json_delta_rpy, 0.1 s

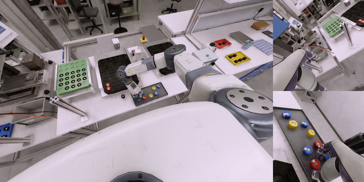R 414 -153 878, 0 0 -100, -89 -45 0, 36, tips 15 21 124, 24 72 125, 6 72 125, -10 40 66, -21 39 60. L 163 496 1257, 0 0 -100, -100 0 0, 96, tips 15 12 123, 21 -106 124, 4 -106 125, -13 -107 122, -28 -104 102. Base. Head -23 62. Camera 110 -25 1536, 43 -19 -88, -39 -92 0

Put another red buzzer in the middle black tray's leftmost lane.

{"right": {"position": {"x": 0.3, "y": 0.1, "z": -0.6}}}
